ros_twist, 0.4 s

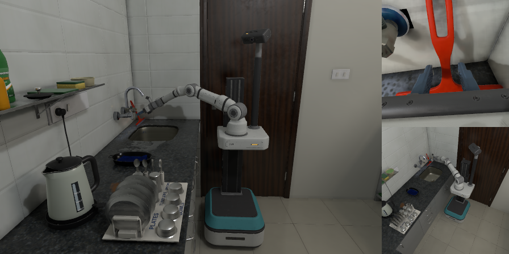R -328 -823 928, -5 -88 -47, -100 6 0, 44. Base. Camera 1716 -200 1419, -96 -7 -29, -7 100 -2

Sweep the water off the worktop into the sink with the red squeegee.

twist: {linear: {x: 0.000, y: -0.030, z: -0.016}, angular: {x: 0.00, y: 0.00, z: 0.00}}
gripper: {position: 0.044}
cmd_vel: {linear: {x: 0.000, y: 0.000}, angular: {z: 0.000}}
